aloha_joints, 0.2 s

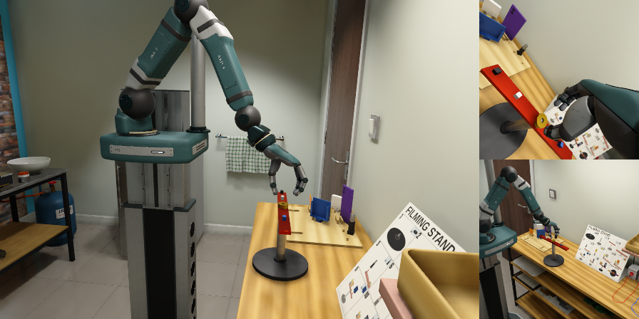R joints -77 31 125 -16 -21, 171 498 241, 23 3 -97, -6 100 2, 43, tips 15 18 125, 24 75 125, 6 76 125. Torso joints 836. Base. Camera 1005 472 511, -97 -13 -21, -14 99 2
[-1.348, 0.539, 2.173, -0.271, -0.360, 0.45, 0.015, 0.018, 0.125, 0.024, 0.075, 0.125, 0.006, 0.076, 0.125, 0.836, 0.000, 0.000, 0.000]

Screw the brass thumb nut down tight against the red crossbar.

[-1.369, 0.598, 2.216, -0.430, -0.636, 0.45, 0.015, 0.018, 0.124, 0.024, 0.075, 0.126, 0.006, 0.076, 0.125, 0.836, 0.000, 0.000, 0.000]
